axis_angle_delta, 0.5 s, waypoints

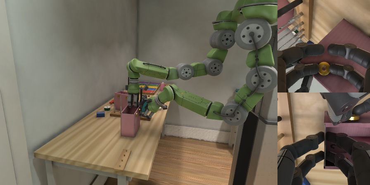R 591 -91 124, 0 -1 -100, 1 100 -1, 0, tips 18 -3 146, 18 8 146, -18 7 145, -18 -4 145. L 531 -62 102, 65 -43 -63, -9 78 -62, 3, tips 19 12 128, 18 -7 126, -18 -15 130, -18 17 131. Base. Camera 403 958 487, 14 -96 -25, -99 -15 2

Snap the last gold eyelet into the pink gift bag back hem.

right position: -0.1 0.0 -0.2; rotation: -0.58 0.06 0.81 0.2; thumb: 0.0 -0.3 0.1; index: 0.0 0.3 0.1; middle: 0.0 0.3 0.1; ring: 0.0 -0.3 0.1
left position: 0.1 0.0 0.1; rotation: -0.66 -0.67 -0.36 0.1; gripper: 3.1; thumb: 0.0 1.2 0.3; index: 0.0 -1.7 0.4; middle: 0.0 -1.1 0.1; ring: 0.0 0.8 0.0
base: 0.0 0.0 0.0
